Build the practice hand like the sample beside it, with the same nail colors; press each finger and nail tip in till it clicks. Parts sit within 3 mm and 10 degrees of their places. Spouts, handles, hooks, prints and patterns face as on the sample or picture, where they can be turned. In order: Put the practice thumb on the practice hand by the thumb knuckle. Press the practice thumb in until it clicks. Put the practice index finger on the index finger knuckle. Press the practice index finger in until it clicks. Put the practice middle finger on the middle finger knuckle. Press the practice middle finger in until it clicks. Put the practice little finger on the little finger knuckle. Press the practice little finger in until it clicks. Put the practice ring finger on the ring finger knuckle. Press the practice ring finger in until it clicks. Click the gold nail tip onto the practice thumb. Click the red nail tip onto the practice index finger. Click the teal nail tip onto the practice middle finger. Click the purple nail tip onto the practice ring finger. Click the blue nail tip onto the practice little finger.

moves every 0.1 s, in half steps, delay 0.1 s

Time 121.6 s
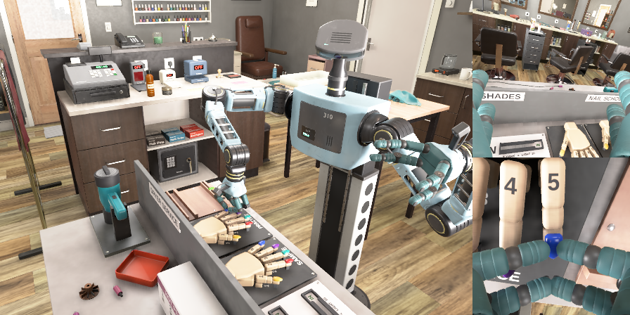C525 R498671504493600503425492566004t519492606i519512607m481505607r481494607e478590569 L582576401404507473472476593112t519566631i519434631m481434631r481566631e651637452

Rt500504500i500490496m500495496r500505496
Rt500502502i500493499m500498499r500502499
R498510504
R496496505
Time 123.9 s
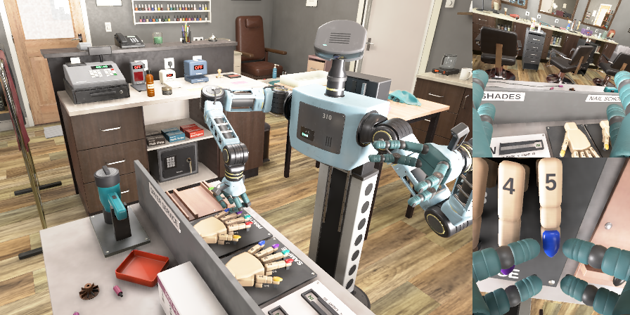C525 R497669504494600505425492566016t519484609i519516609m481516609r481484609e478589570 L581577401404507473472476593112t519566631i519434631m481434631r481566631e651637452

R491434514495504504500
R485432524487510510500
R477440532478516514500
R473448537475518516500
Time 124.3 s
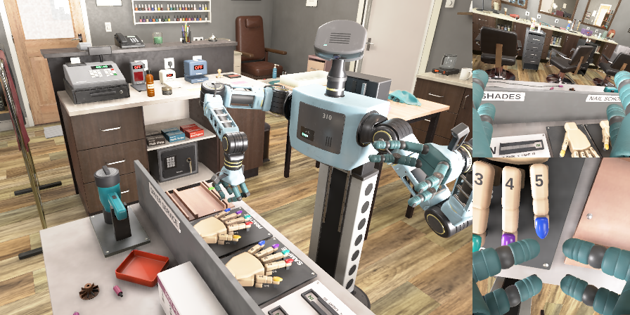C525 R496659506492600502427493568016t519484609i519516609m481516609r481484609e477585575 L581577401404507473472476593112t519566631i519434631m481434631r481566631e651637452

R469456543474520519500e501478579
R466460545475522521500
R465464546475522523500
R465466546475520523500
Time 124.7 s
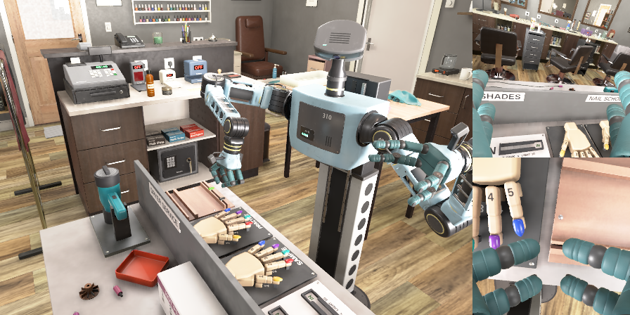C525 R490650512480597488436497577016t519484609i519516609m481516609r481484609e477581590 L581577401404507473472476593112t519566631i519434631m481434631r481566631e651637452

R466468545480516520500
R470472540488512514500
R478480531494508509500
R489488518498504504500
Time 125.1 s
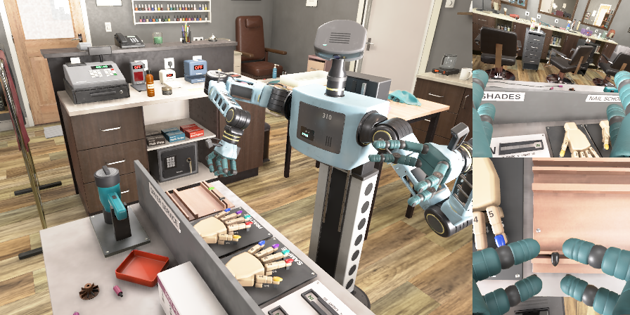C525 R484644520466592478445500584016t519484609i519516609m481516609r481484609e479581604 L581576401404507473472476593112t519566631i519434631m481434631r481566631e651637452

hold
hold
R501500502
hold
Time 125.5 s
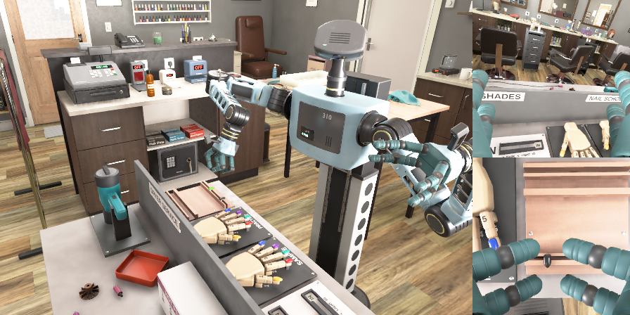C525 R482643522464591478447500585016t519484609i519516609m481516609r481484609e480582607 L581577401404507473472476593112t519566631i519434631m481434631r481566631e651637452

hold
hold
hold
hold
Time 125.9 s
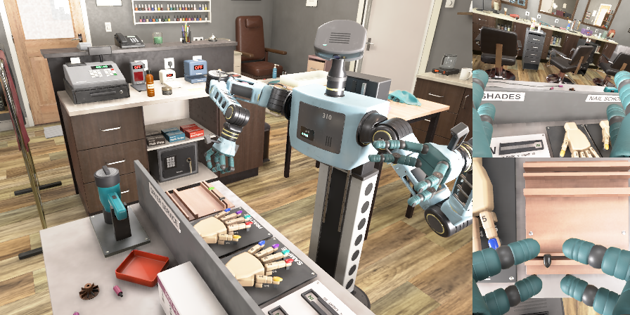C525 R482643522464591478447500585016t519484609i519516609m481516609r481484609e480582607 L581577401404507473472476593112t519566631i519434631m481434631r481566631e651637452

hold
hold
hold
hold
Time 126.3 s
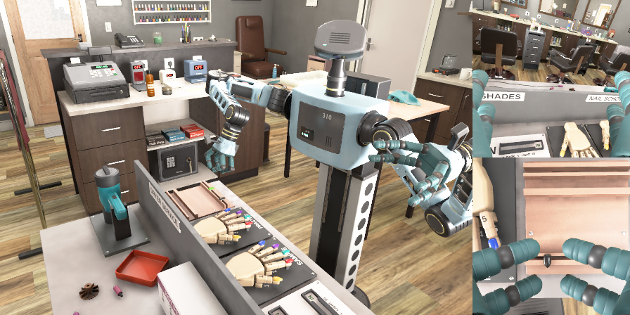C525 R482643522464591478447500585016t519484609i519516609m481516609r481484609e480582607 L581577401404507473472476593112t519566631i519434631m481434631r481566631e651637452

done
